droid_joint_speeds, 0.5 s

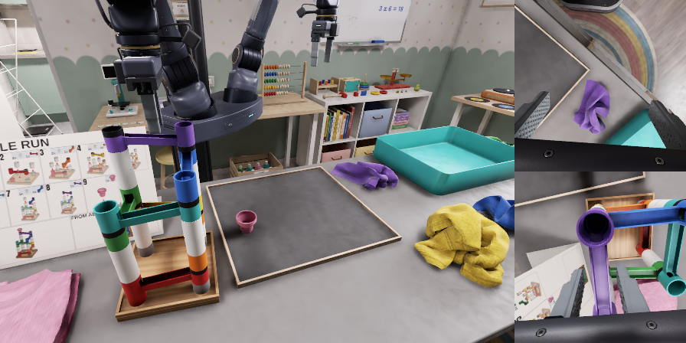R joints 26 19 -17 75 -11 74 94, 363 -549 1125, 0 0 -100, 73 -69 0, 35. L joints -27 25 -4 85 -17 79 28, 431 99 1178, 0 0 -100, 0 100 0, 110. Torso joints 591. Base. Camera 794 -842 1298, -48 72 -50, 83 56 1

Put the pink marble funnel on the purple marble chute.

[-0.29, 0.01, 0.11, 0.06, -0.10, 0.04, 0.29, 0.37, 0.00, 0.00, 0.00, 0.00, 0.00, 0.00, 0.00, 0.00, 0.000, 0.000, 0.000, 0.000]
